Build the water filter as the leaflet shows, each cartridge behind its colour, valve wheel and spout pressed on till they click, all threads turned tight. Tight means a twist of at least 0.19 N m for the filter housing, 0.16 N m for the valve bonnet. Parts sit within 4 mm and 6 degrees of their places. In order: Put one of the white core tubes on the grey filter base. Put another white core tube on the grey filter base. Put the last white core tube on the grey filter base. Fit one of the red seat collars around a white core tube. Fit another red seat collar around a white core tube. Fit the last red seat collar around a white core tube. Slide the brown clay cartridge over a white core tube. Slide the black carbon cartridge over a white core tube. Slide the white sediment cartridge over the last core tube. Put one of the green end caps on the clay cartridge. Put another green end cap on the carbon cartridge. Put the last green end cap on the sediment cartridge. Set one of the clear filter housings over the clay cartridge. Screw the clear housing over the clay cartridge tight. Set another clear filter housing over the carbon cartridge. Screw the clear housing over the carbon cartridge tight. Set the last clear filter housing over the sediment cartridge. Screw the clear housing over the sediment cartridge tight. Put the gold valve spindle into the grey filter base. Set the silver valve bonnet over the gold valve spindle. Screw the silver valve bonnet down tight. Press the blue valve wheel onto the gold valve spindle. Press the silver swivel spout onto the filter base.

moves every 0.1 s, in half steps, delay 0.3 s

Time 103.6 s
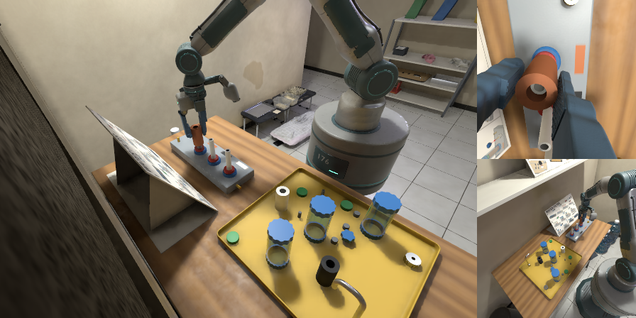C539 R459614428500600500591500541037e538496438

hold
hold
hold
R503498499500500500510
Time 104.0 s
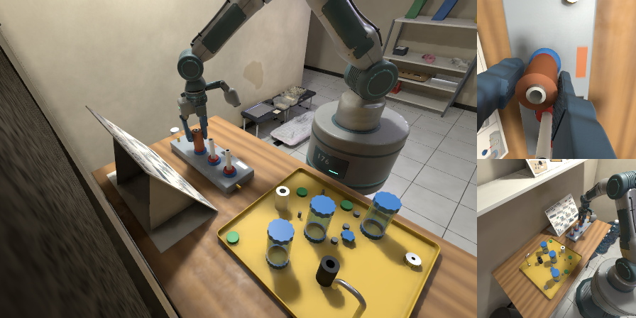C539 R459616428500600500591500541037e538496438

hold
hold
hold
hold
hold
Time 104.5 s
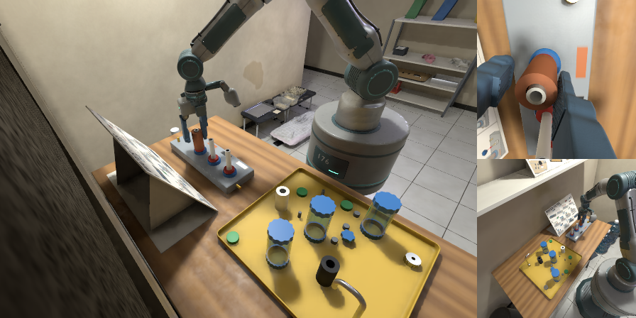C539 R460616428500600500591500541047e537497438

R506496501
R507494503
R507482503
R505468502
R504452500
R503442497
R508434493
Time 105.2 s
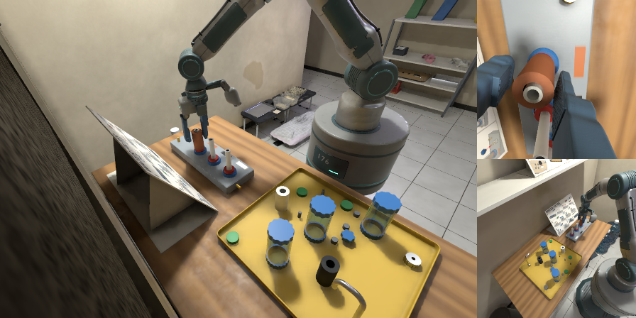C539 R460614429500600500591500541047e539495439

R516432485
R532436464
R548446438
R561462420
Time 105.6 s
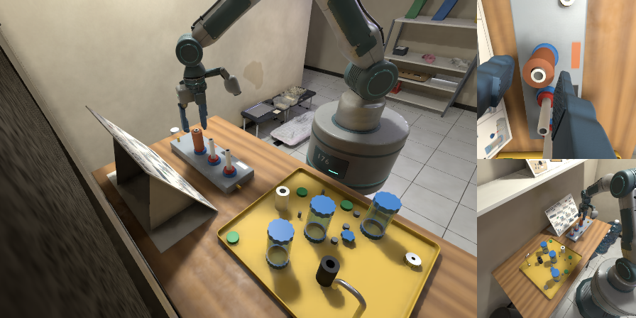C539 R461603428500600500591500541047e545490439

R566476414
R569488413
R570494413
R571498412
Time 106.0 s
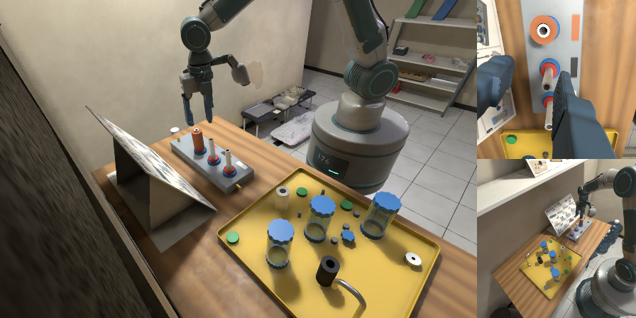C539 R471593415499600501591500541047e555484434

R569498411
R569502411
R569504411
R569506411
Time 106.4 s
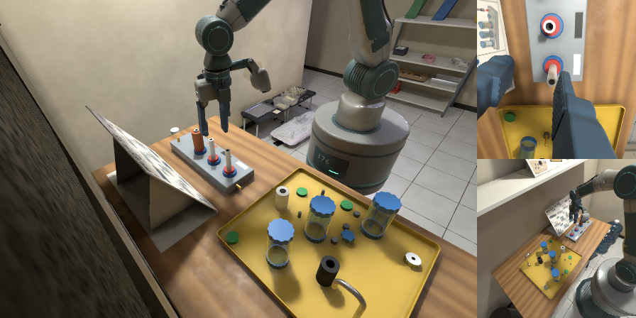C539 R485592396499600501591500541047e563481428

R568506413
R568508413
R568510413
R568514413
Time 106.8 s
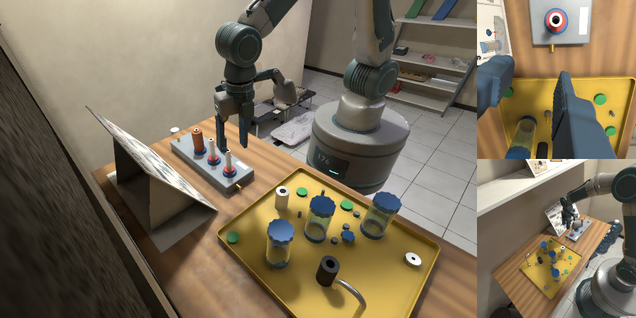C539 R499594378499600501591500541047e569481422

R567514412
R567514412
R567514412
R566516413
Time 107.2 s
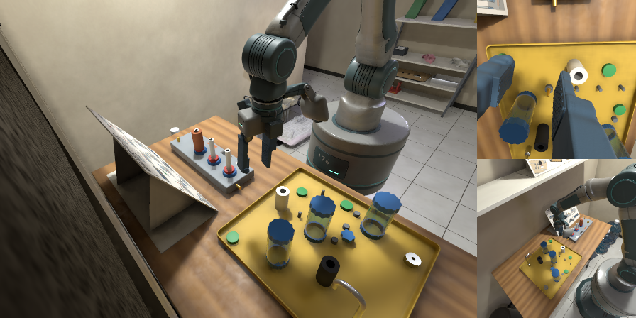C539 R513596359499600501591500541047e572482414

R566518413
R566520413
R565524415
R564530417
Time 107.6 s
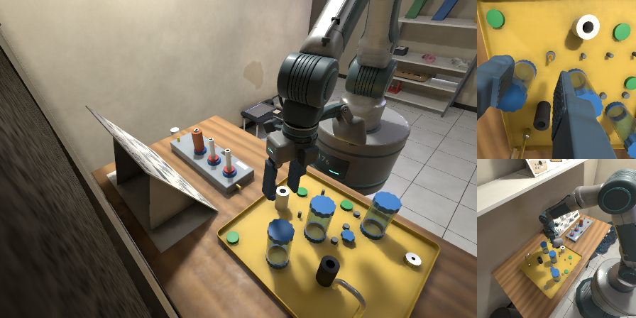C539 R527600341499600501591500541047e575485404

R560540422
R549550436
R534556454
R518546475
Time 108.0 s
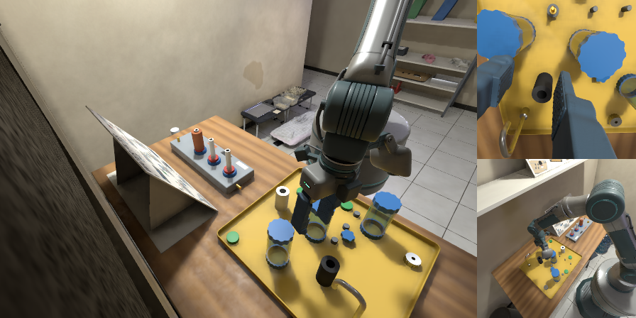C539 R540606323500600501591500541047e578491393

R508532493
R502514501
hold
hold
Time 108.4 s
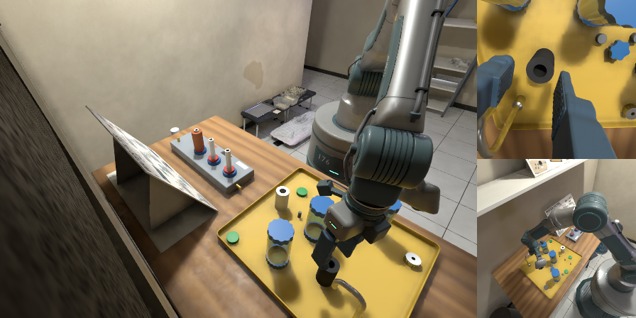C539 R546616314500600501591500541047e578496385

hold
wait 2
R498498505
hold
R499498506
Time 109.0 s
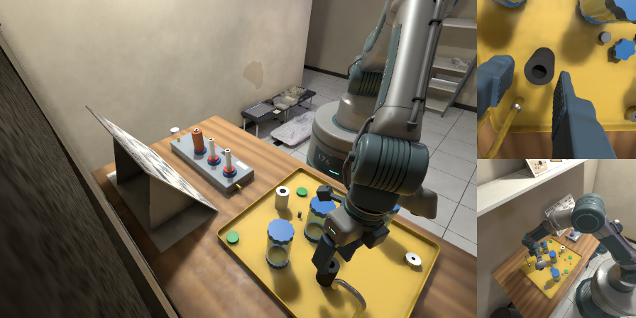C539 R547618314500600501591500541047e578496385

hold
hold
R498510499
R498526499497500501500
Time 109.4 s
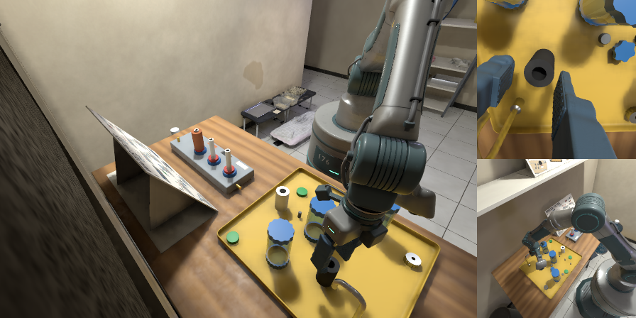C539 R546618315500600501591500541047e578496385

R498544499
R499548502
R499540502
R499528502
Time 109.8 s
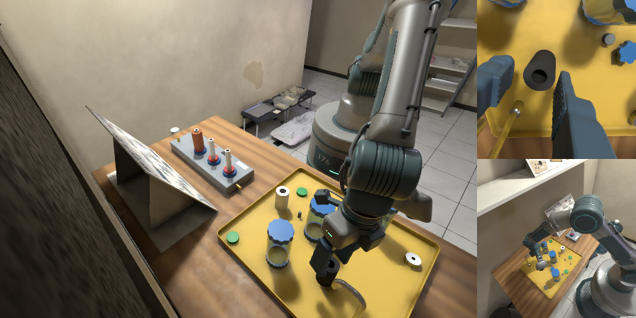C539 R546623315500600500591500541047e576499383

R499512502
hold
hold
R499496502500500500460
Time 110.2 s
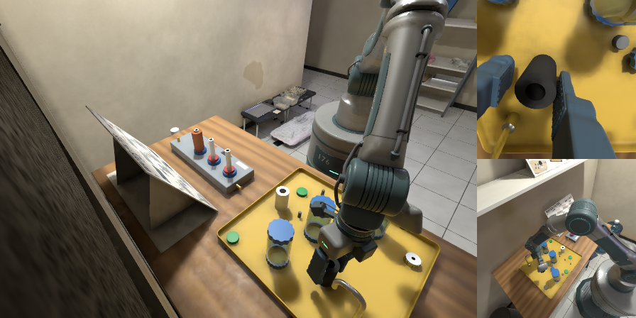C539 R546630314500600500591500541047e575502380

R499496502500500500460
R501498503500500500460
R501498503500500500461
R501494503
R500478504
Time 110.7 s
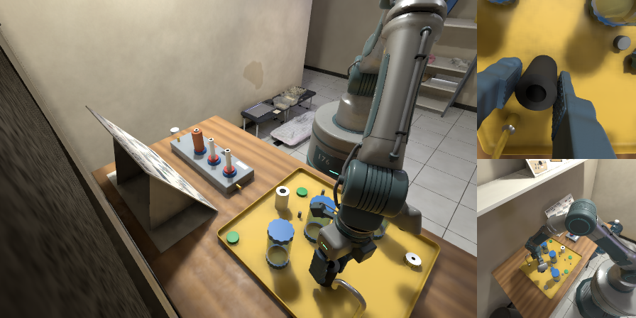C539 R546630314500600500591500541035e575502380

R498456504
R495426511
R488402517
R479392532
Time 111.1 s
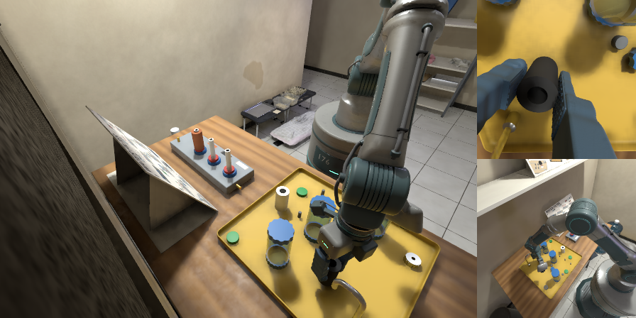C539 R546626315500600500591500541034e576500382

R468396545
R459412560
R449426573
R441444585
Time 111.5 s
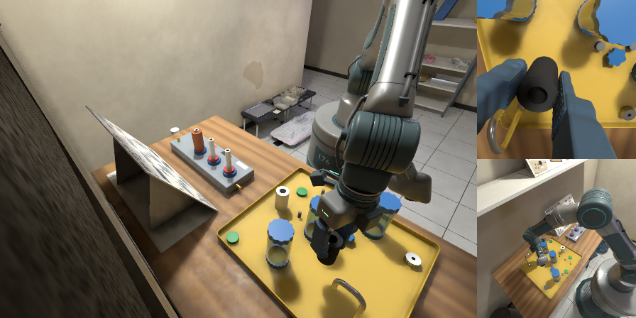C539 R541606320500600499591501541034e578490393

R437454590
R435462593
R435466593
R434470595
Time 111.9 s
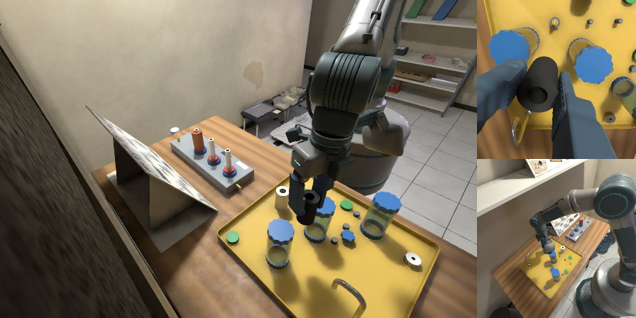C539 R530594336500600499591500541034e577483406

R432472594
R433478597
R433482597
R431484596
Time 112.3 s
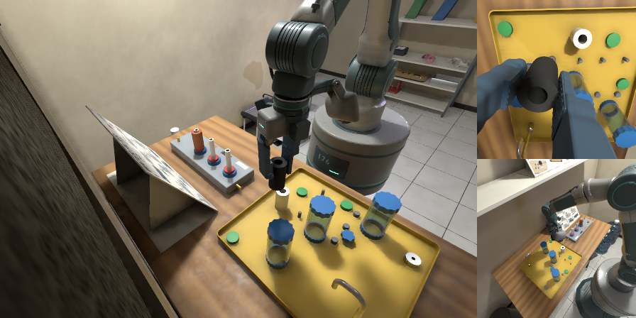C539 R516587355500600499591500541034e575480417

R432486594
R432490596
R432494596
R431498596
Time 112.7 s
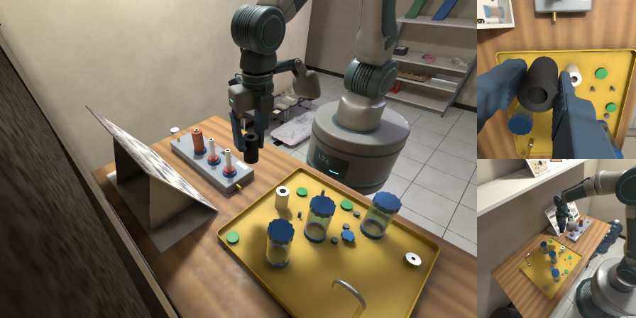C539 R502584375500600499591500541034e572478425

R431502596
R432508594
R434516591
R444534578
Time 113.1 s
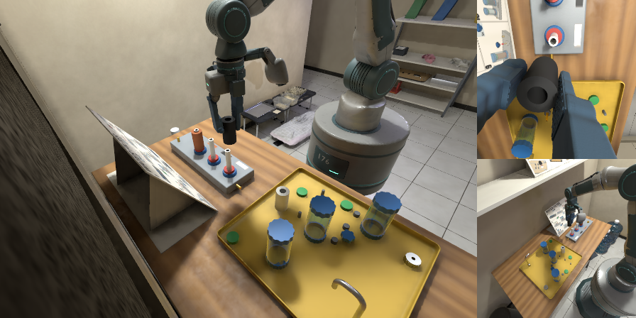C539 R487584395500600499591500541034e567479431

R456544561
R474544537
R491534516
R501518503
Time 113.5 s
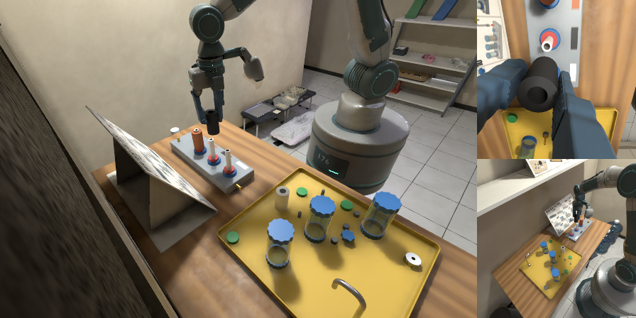C539 R475590411500600499591500541034e558483434

hold
hold
hold
hold
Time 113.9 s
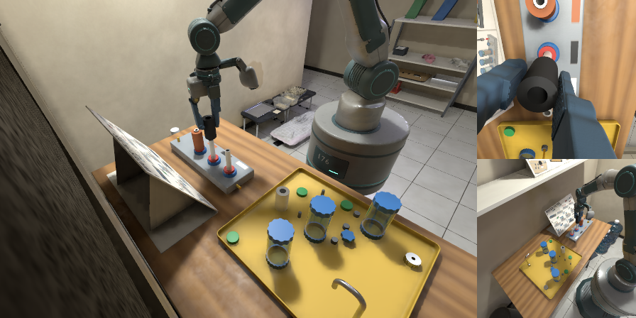C539 R474595413499600500591501541034e555484434

hold
R503498497
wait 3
R503498499
R502502501
R502508501
R502510501
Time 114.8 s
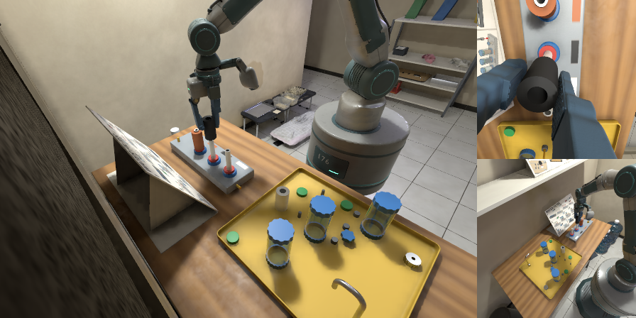C539 R474595413499600500591501541034e555484434

R502508501
R503506499
R503504499
R503502499
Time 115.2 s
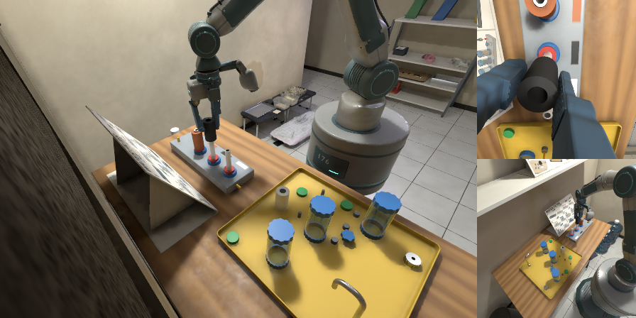C539 R473597413500600500591501541034e554485434

hold
hold
hold
R503512499
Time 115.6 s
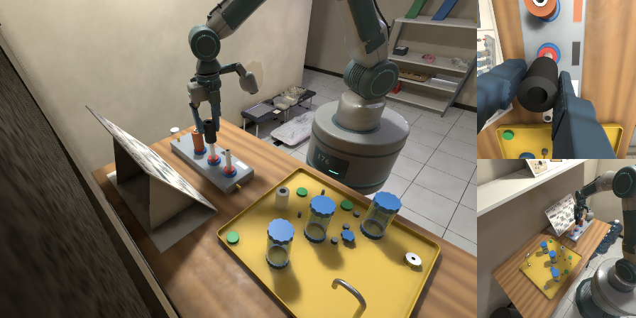C539 R473599413499600500591501541034e554485434

R503530499
R503554499
R504564502
R504558502
R503540499
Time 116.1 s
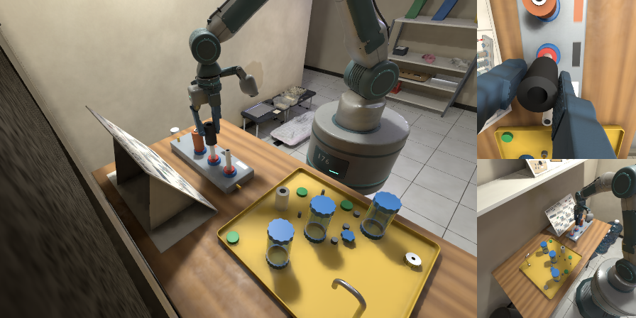C539 R473603413500600500591500541034e551487433

R503526499
R503514499
R502504501
hold
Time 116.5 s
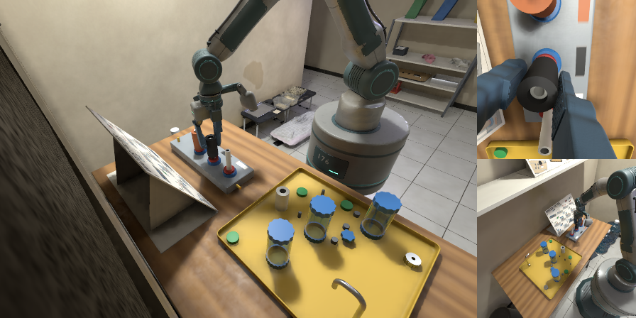C539 R473615413500600500591500541034e546491432

hold
R503498499500500500513
hold
hold
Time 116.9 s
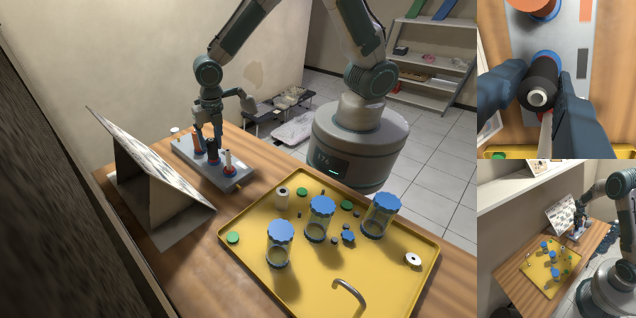C539 R473616413499600500591501541034e546491432

hold
hold
hold
hold
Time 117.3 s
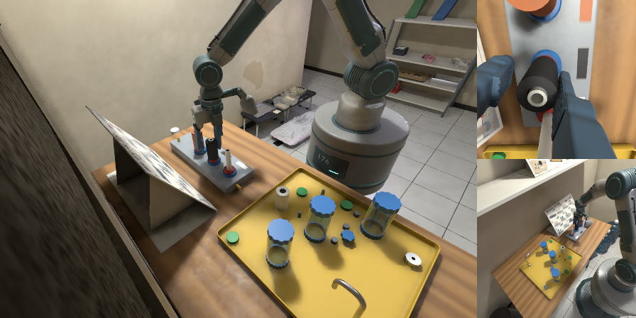C539 R473616413500600500591500541047e545491432

hold
R506496501
R508494502
R507482503
R505468503
R504452500
R503442497
R507436494
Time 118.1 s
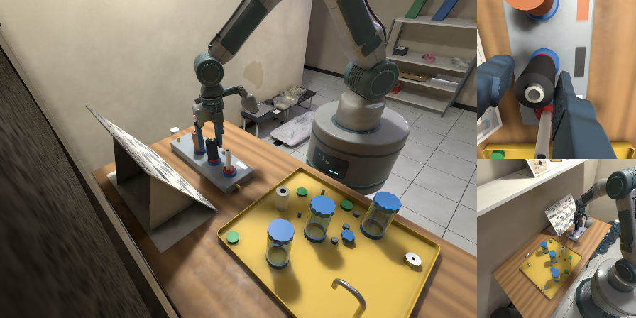C539 R474613413500600500591500541047e548489432

R518436489
R541442468
R563452450
R577468437
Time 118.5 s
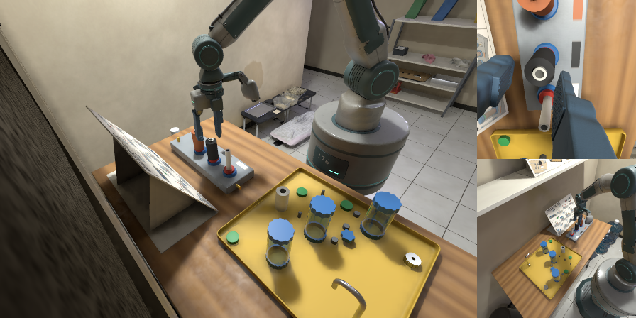C539 R476601412499600500591501541047e554485434

R584482433
R586496432
R587506430
R584516431
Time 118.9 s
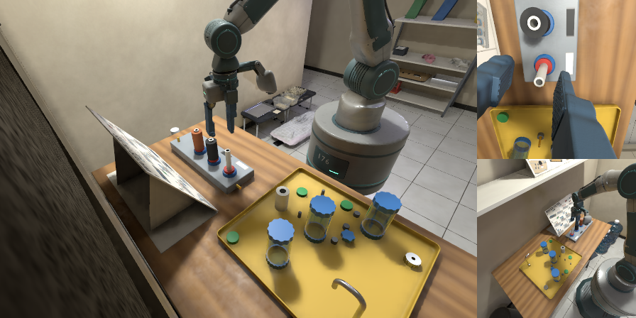C539 R490594400499600500591501541047e566480431

R584526433
R583532435
R581538434
R577546436
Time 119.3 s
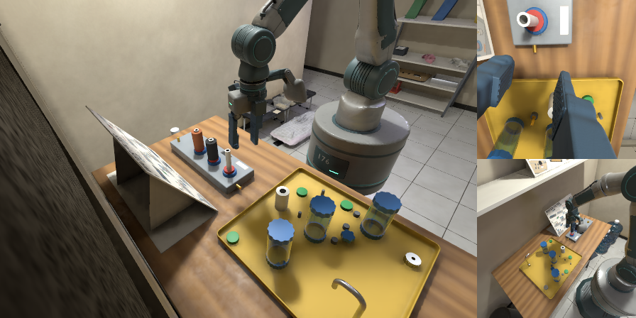C539 R507597386499600500591501541047e574477427

R573552441
R559558452
R543558465
R524550482
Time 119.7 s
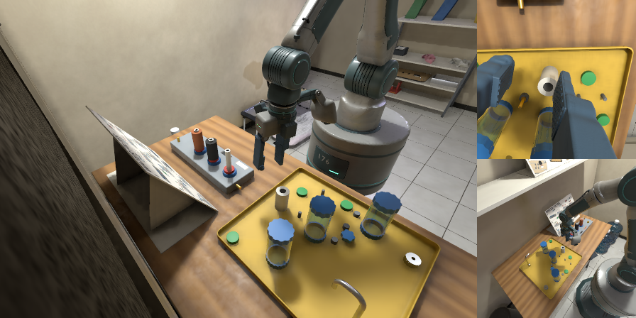C539 R523607373499600501591501541047e576478421

R511534494
R504516500
hold
hold
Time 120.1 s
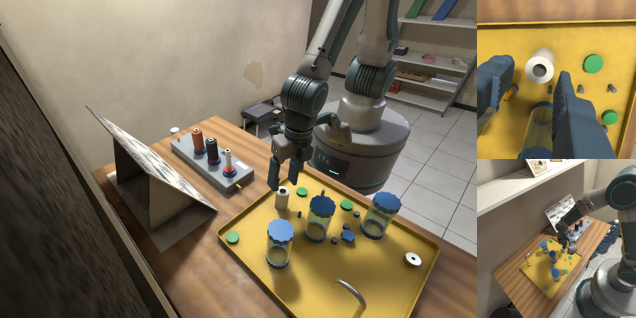C539 R529617368499600500591500541047e573481414

hold
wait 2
R498498504
hold
hold
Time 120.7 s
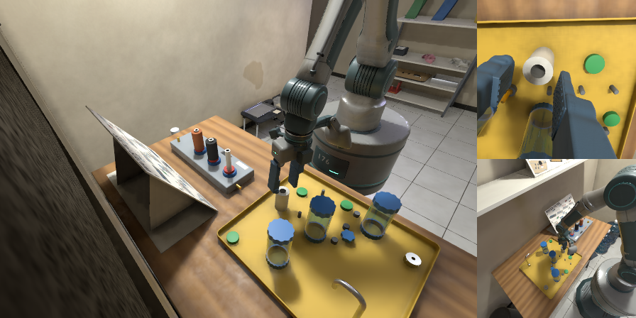C539 R529618367500600500591500541047e573482414

hold
R500512500
R496528498
R496544498
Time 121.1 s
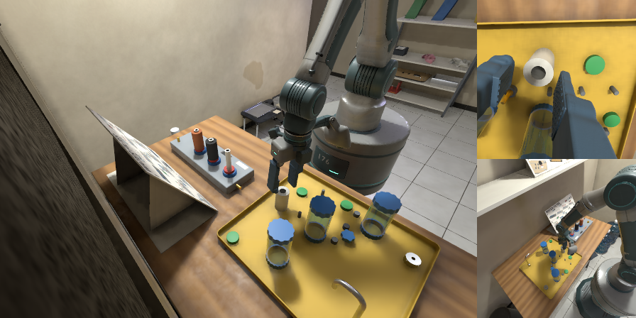C539 R529618368500600500591500541047e573482414

R500548500
R501540503
R499526502
R499512502
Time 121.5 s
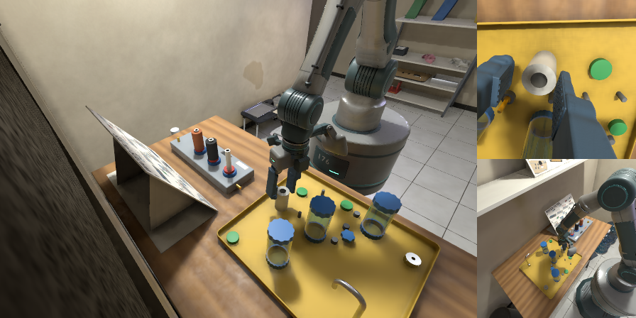C539 R528626367500600500591500541047e568485409

R500502500
hold
hold
R500498500500500500460
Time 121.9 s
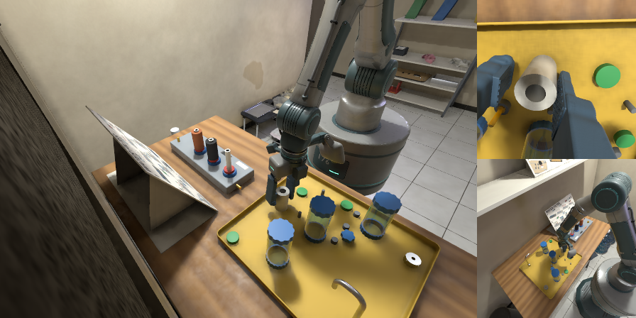C539 R528630367500600500591500541047e566487407

R500498500500500500460
R501498503500500500460
R501498503500500500462
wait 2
R501488503
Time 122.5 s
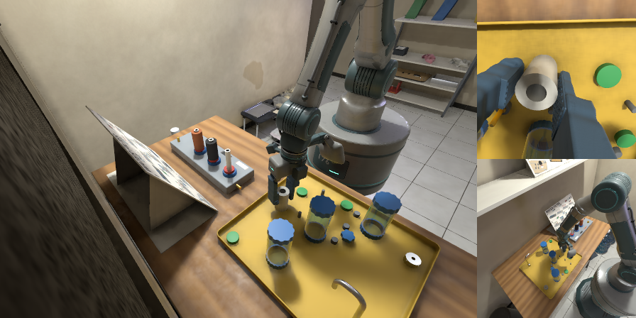C539 R528630367500600500591500541037e566487407

R501470503
R494444508
R482420516
R468408527
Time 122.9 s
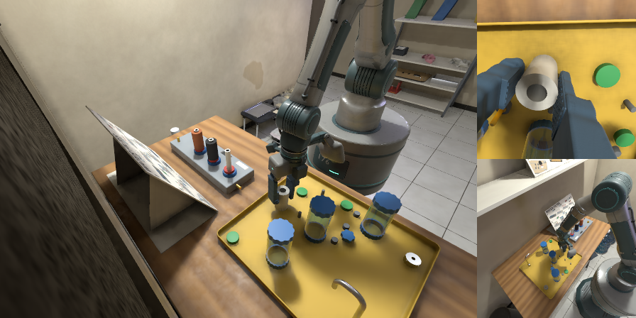C539 R528628367500600500591500541036e567486408

R454408538
R442414546
R435418549
R435422551
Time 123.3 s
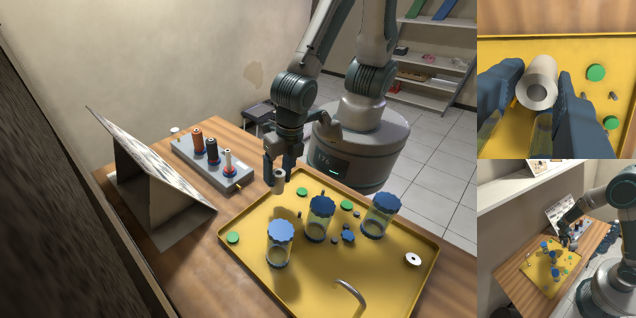C539 R522610372500600499591500541036e573480419

R434426553
R428436557
R419454562
R421484561502500501500
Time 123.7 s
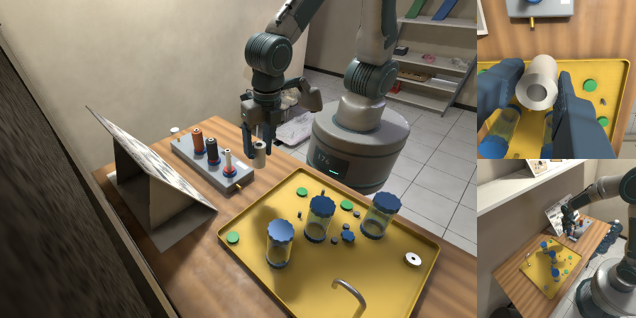C539 R508594382500600499591500541036e574477427

R431512554
R451528539
R475530521
R492522507
